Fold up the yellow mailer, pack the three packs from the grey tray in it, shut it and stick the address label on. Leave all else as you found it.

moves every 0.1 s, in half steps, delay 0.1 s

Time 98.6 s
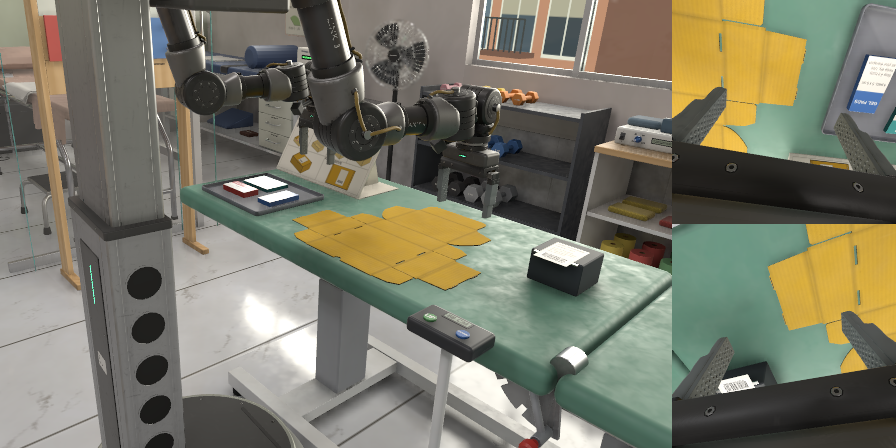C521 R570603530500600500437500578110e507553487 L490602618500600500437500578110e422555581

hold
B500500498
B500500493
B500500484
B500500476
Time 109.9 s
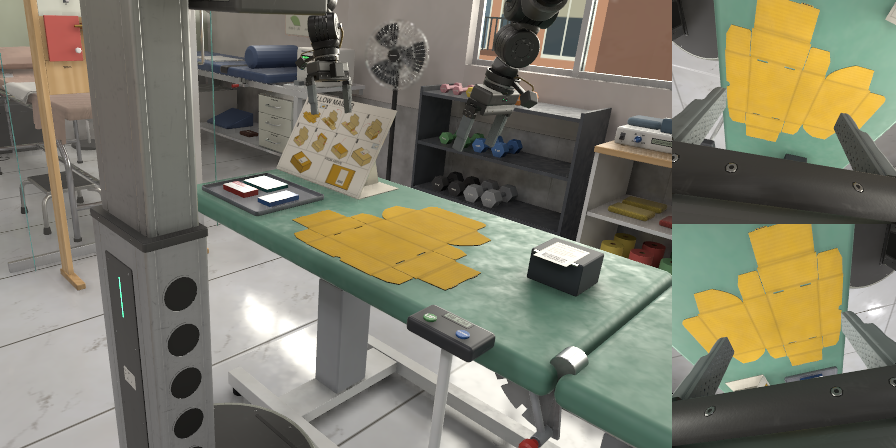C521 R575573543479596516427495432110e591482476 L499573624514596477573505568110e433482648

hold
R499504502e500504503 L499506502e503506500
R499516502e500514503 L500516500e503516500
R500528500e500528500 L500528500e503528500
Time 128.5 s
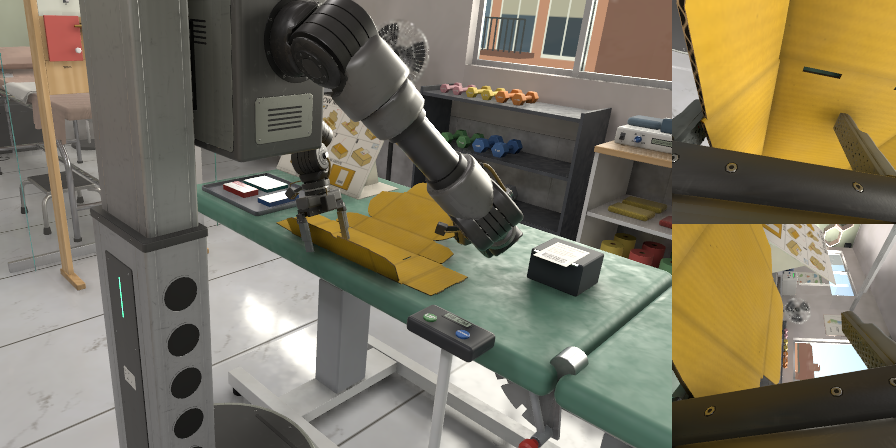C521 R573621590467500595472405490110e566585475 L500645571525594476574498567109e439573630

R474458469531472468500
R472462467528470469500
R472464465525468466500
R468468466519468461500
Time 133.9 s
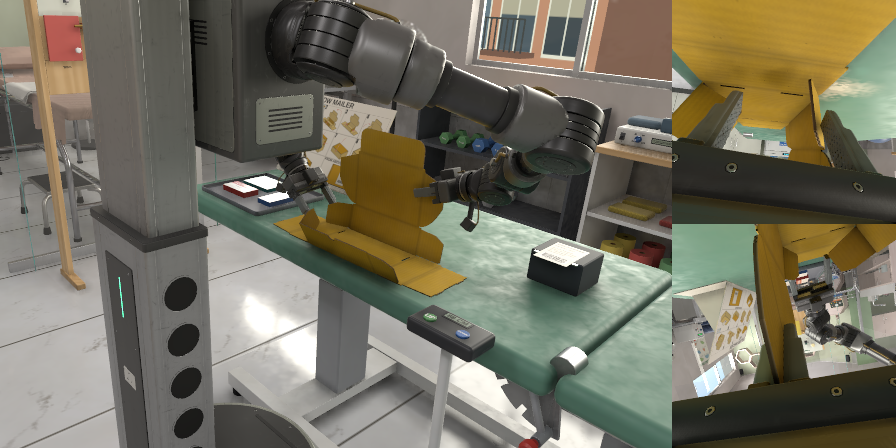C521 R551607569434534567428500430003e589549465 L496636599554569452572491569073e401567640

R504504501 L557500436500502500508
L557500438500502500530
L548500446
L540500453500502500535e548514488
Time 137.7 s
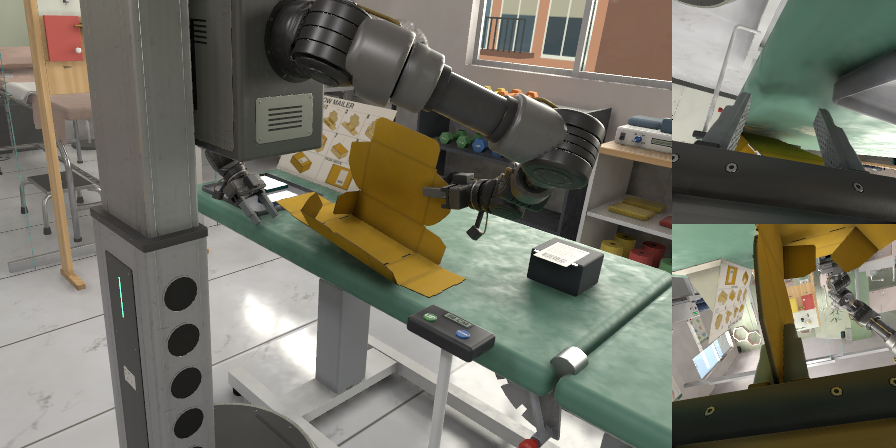C521 R556605564433520571427500431003e587553459 L458644606561570462553500585065e366556634

L532500467
L542498454e527526501
R500502500500500500500 L538496456501500498504e524522502
R494506508494500495500 L528486466512498492500
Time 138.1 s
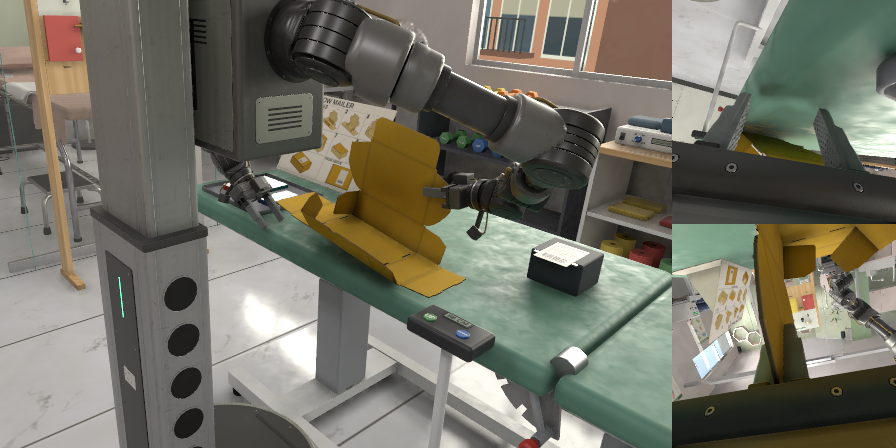C521 R556605564433520571427500431003e587553459 L464644600561570462553500585065e369560634

R485512516489500488500 L513474477521496484504
R478516521486500486500 L505466481526494480500
R480516522486500486500 L505464481529494480506
R489510514492500491500 L514464476531492481500
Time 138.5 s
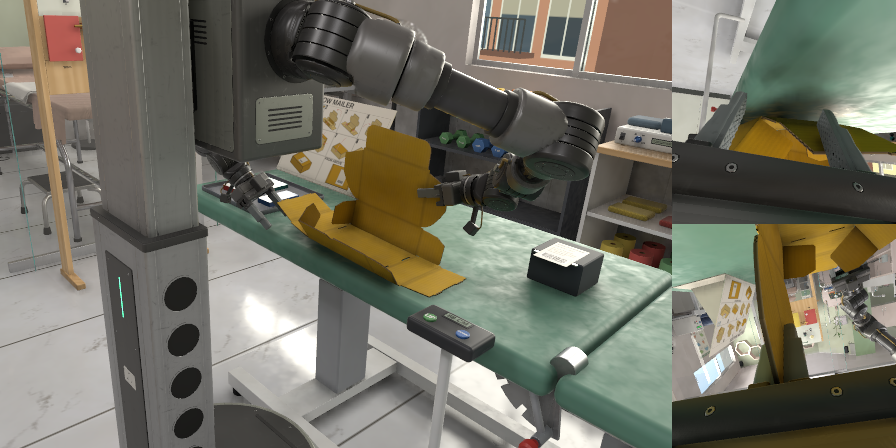C521 R553607567434531569428499431003e588550462 L467639595569567474550482585079e367562632

L522464469531492484505
R500504500 L526466464533492485500
L529466461534492486507
L534474461530490488500
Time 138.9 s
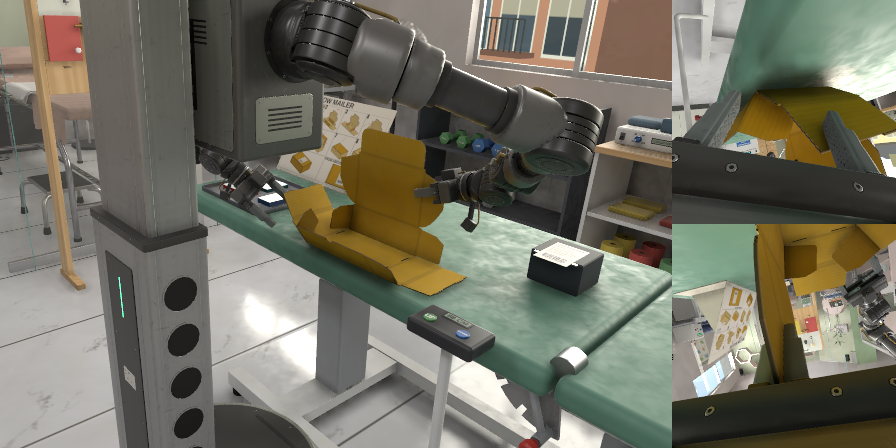C521 R552607569435534568428500431003e589549465 L471631589577563493542458580090e364567626

L536484462523490490507
L540488460520488491500
L540488460519488489503
L547490464515490491500
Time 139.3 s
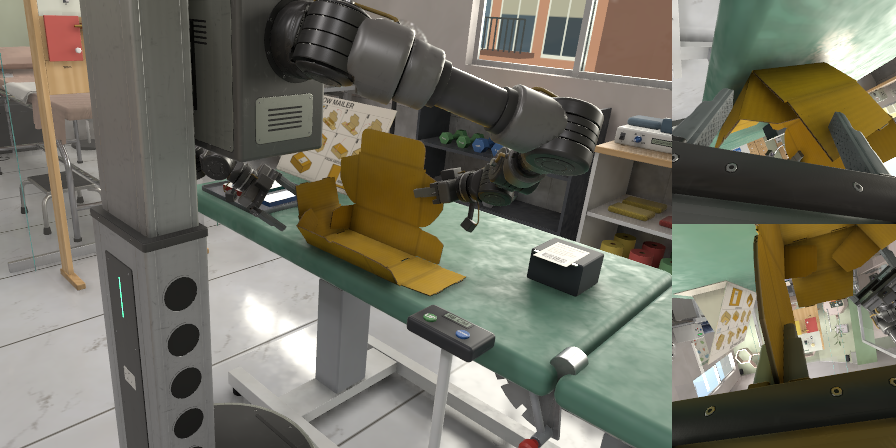C521 R551607569435534568428500431003e589549465 L478628581581558508533443575101e365584611

L551494472511494493500e541564427
L538496485507498495500
L518500494
hold
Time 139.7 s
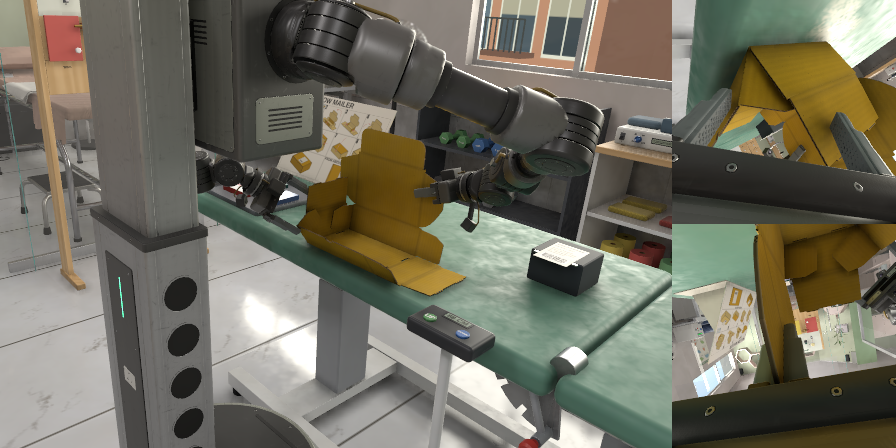C521 R552607569435534568428500431003e589549465 L486626576583554515528437572101e371597596

hold
hold
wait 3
L503500500
hold
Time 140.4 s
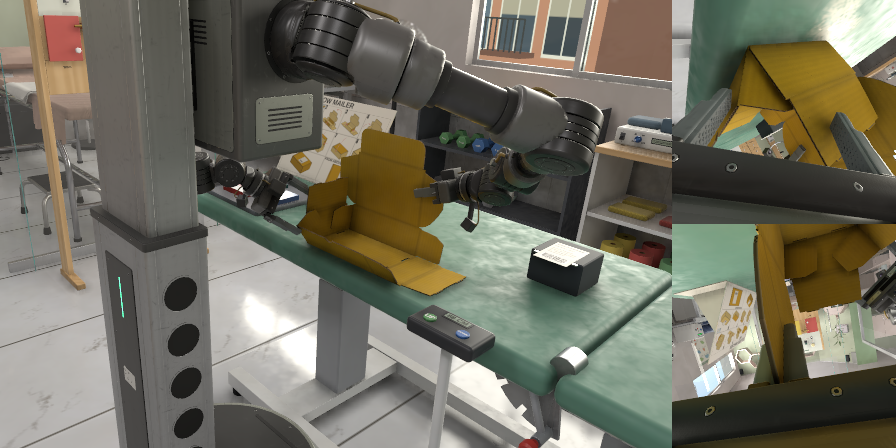C521 R551607569435534568428500431003e589549465 L486627576583553515528437572101e371597596

hold
hold
R497504497 L512498510502500501500
R494504495 L526496519502502501497
R492504491 L534496525502502501500
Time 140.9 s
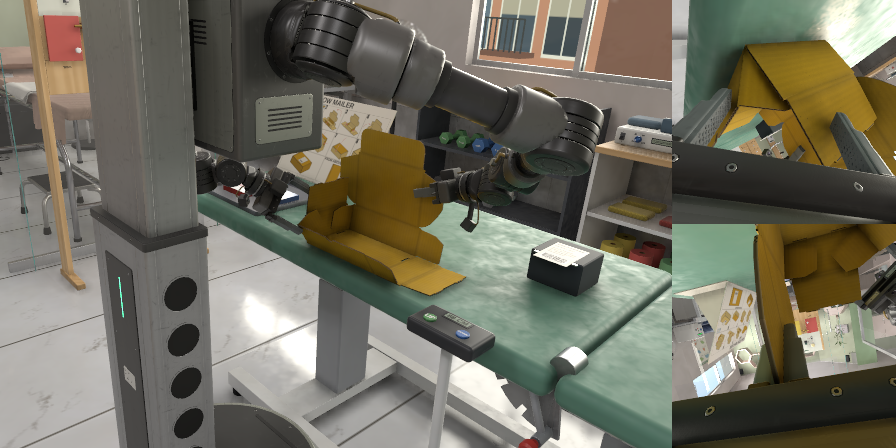C521 R551607568435534568428500431003e589549465 L488626577583554515528436572101e372597596

R492504491 L532496524504502501500
L524498512514508508500
L517498498520514516500
L512496492525518520500
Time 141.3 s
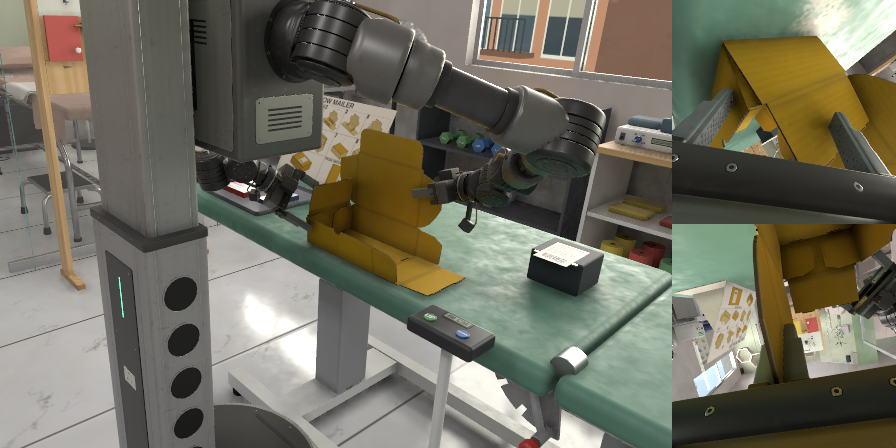C521 R550607567436534569427501431003e589549463 L493626581581556515534433567098e378597601

L512496489526520521496
L513500487520524524500
L516504487511524524492
L513506490506522521500
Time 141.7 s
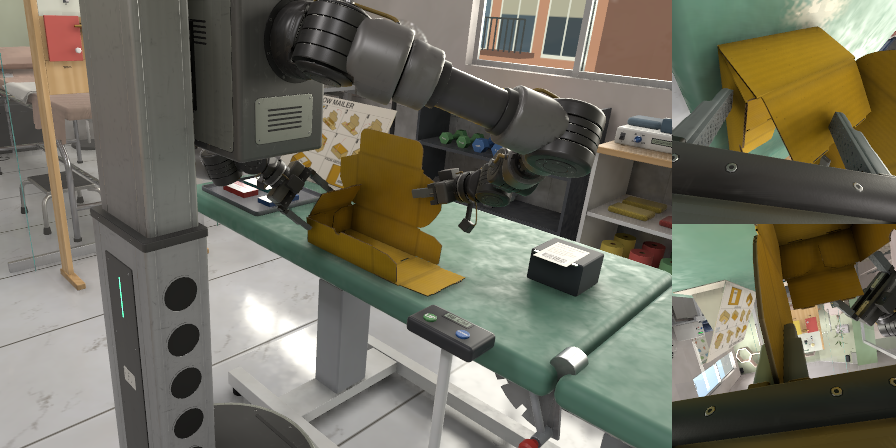C521 R550607567436534569427501431003e589549463 L495625578574566513553431550098e385600601

L512506489505518517500
L508506486503516515500
L505508491503514515495
L497510503502508514500
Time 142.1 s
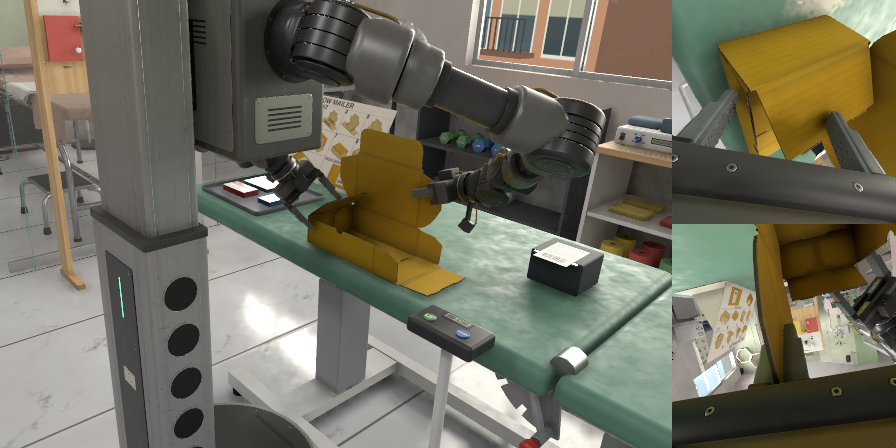C521 R550607567436534568427501431003e589549463 L498626576567574507566437541086e400589621

L495510506
hold
hold
hold
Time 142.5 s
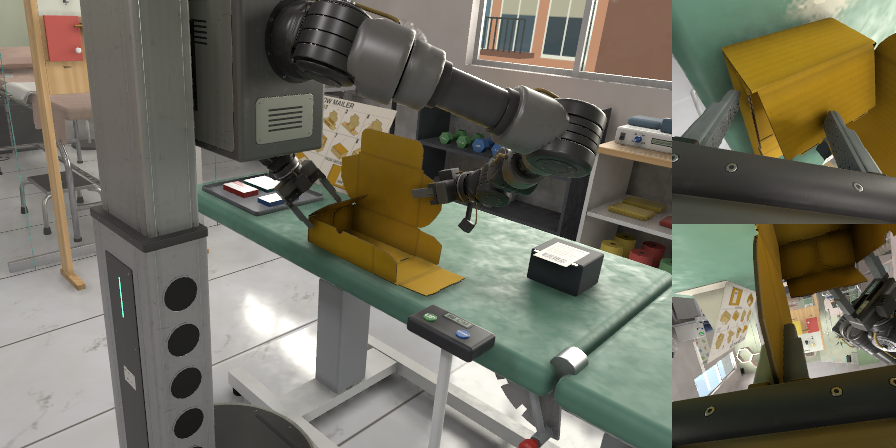C521 R550607567436534569427501431003e589549463 L497626577564577506569440539086e414578632

hold
hold
hold
L503506490498504506500
L502510494499506514500
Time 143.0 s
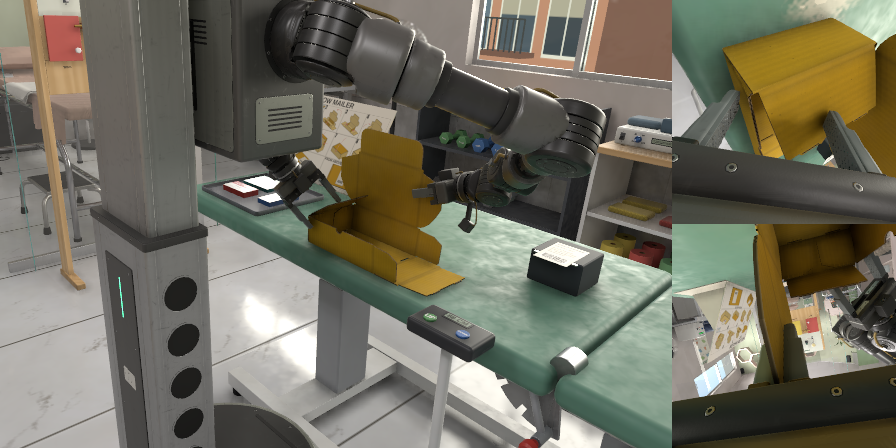C521 R550607567436534569427501431003e589549463 L497627577563577505570440539086e414578632

L503510500499506517500
L501514506499504520495
L502516501500506526500
L502516501501508534500e618432490
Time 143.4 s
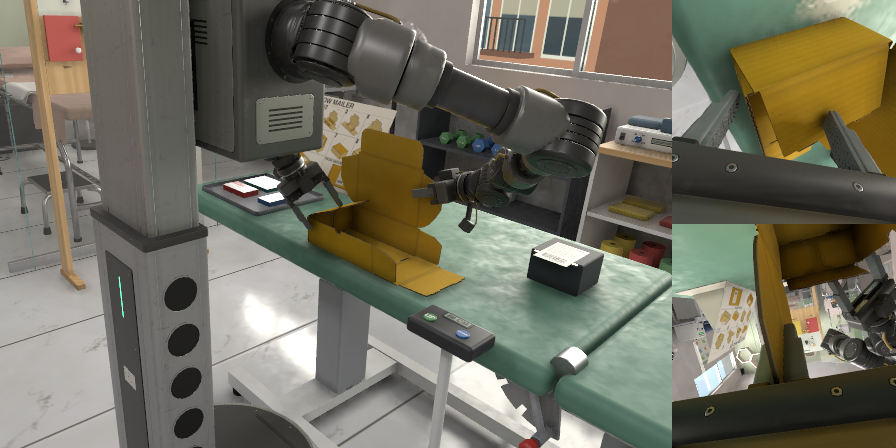C521 R550607567436534568427501431003e589549463 L497628576555584502577448537086e433567636

L496516505505514538506e611422490
Re502496504 L490514510511522537513e594416489
L483514512514526534500e585418484
L484512513515526533505e573434479
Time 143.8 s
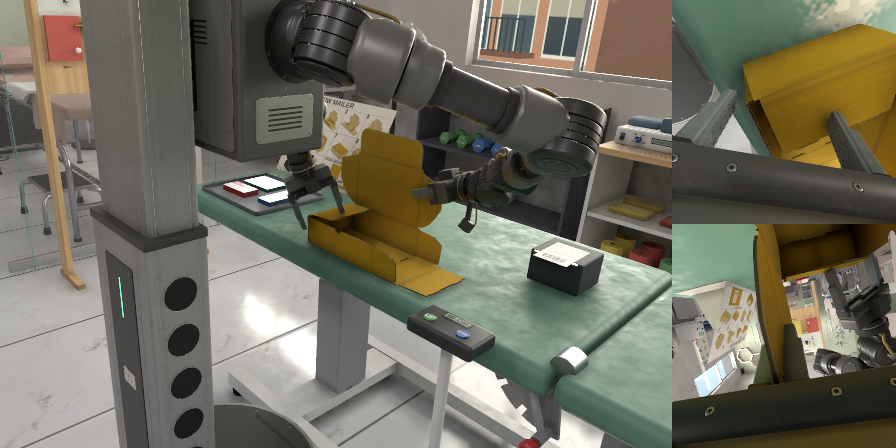C521 R550607567436534569427501431003e589549463 L496631577534594502591467525094e454553634

L486514514517528527500e564450472
L491512518522528520503e564454465
L492510519524530514500e565454457
L496508520526530513488e564458449
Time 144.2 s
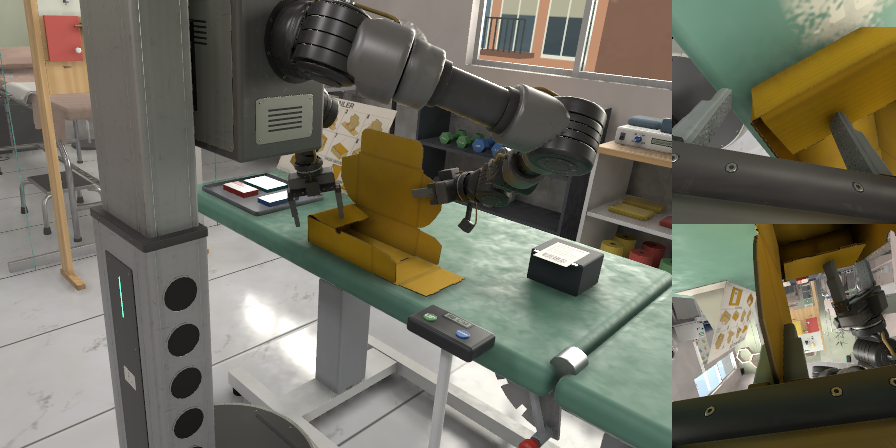C521 R550607567436534569427501431003e589548463 L494633580520597510598480503101e468541629

R497504497 L509510520524532509500e550472458
R495506496 L521512522522534508477
R494506495 L525514523521534506500
L528512523519534505495
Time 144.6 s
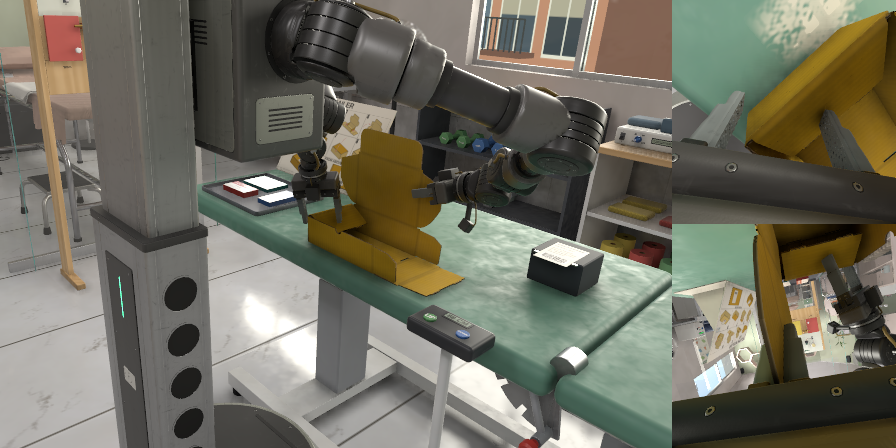C521 R550607567436534569427501432003e589548463 L496634584519596521596487477077e478535621

R495506496 L528514523516536505500
L525518523512538507494
L524520524512538507500
L523520526511538506486
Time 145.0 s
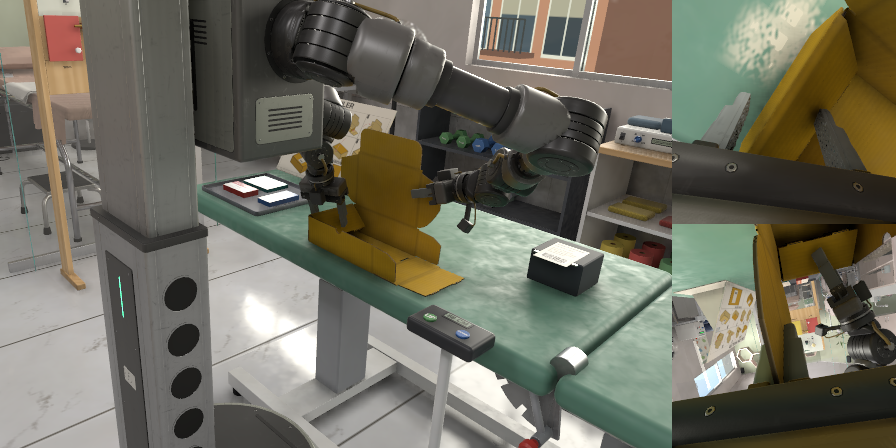C521 R550607567436534569427501432003e589548463 L502637588521594526587494451066e480535619

L520522526508538506500e474518523
L515524530506540505487e462522534
L505520522503526503500e471518523
L499512514502510501460e484510513
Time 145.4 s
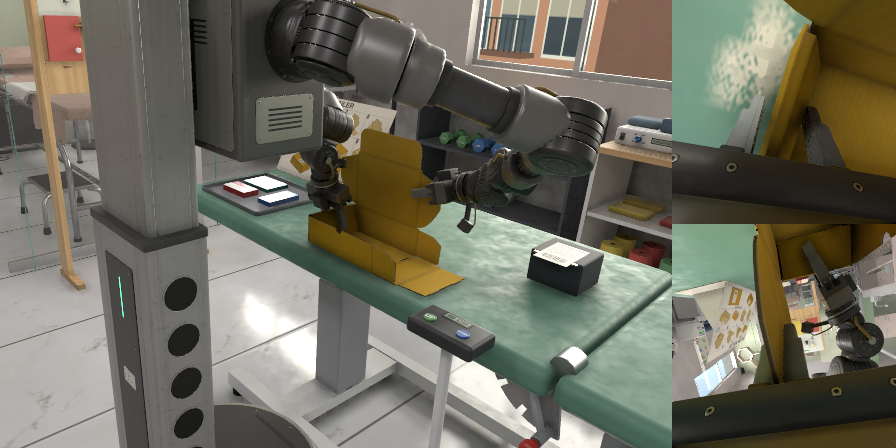C521 R550607567436534569427501432003e589548463 L505641593525594525571500430040e476538623

Le495504503
L492506507502500501500
hold
L502508501
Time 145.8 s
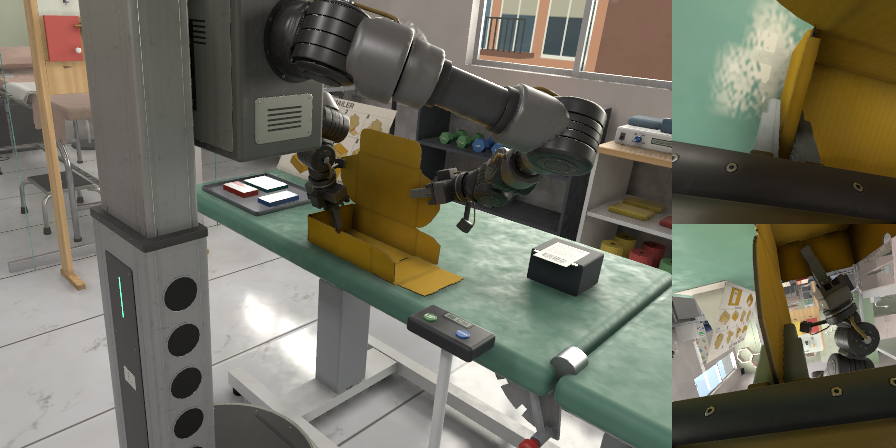C521 R549607567436534569427501432003e589548463 L505641594526593524569499427009e473539626

hold
hold
L503514503507496495508
L505518504510496490500e503532487
